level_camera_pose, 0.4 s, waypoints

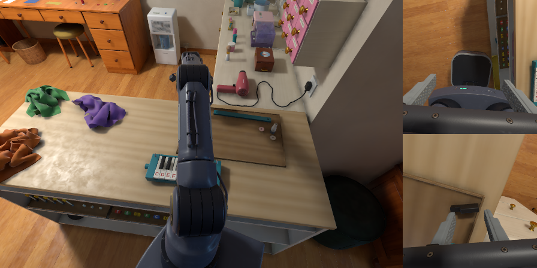R -44 684 756, 0 100 0, -22 0 98, 47. L -390 360 32, 0 100 0, 37 0 93, 110. Base. Head -68 52. Camera 1535, 0 79 62, 100 0 0
R489671439500600500478500598047 L403590258500600500537500593110 B500500500 E500500

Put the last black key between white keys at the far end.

R489671439500600500478500597047 L402590258500600500537500593110 E501500
